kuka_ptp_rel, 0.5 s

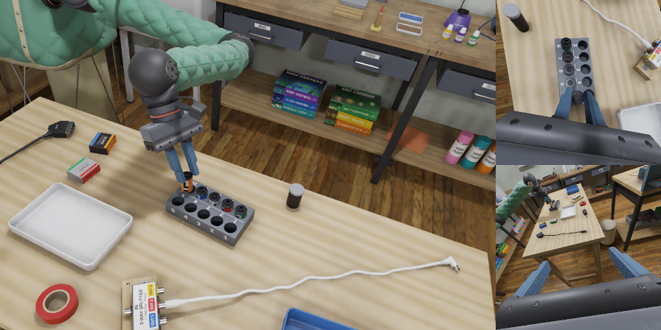R joints 112 48 -103 105 -35 37 -45, 780 -39 218, 12 87 -47, 99 -16 -5, 110. L joints 29 79 -9 100 -123 98 61, 681 794 90, 26 39 -88, 83 -56 0, 24. Torso joints 471. Camera 1187 972 634, -72 -8 -69, -20 97 10

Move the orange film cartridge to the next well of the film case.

R: PTP_REL {A1 -0.09, A2 -0.05, A3 0.06, A4 -0.10, A5 0.04, A6 0.08, A7 -0.08}
L: PTP_REL {A1 -3.10, A2 1.59, A3 1.59, A4 0.55, A5 1.32, A6 -1.50, A7 0.80}
L: GRIP(13.7)
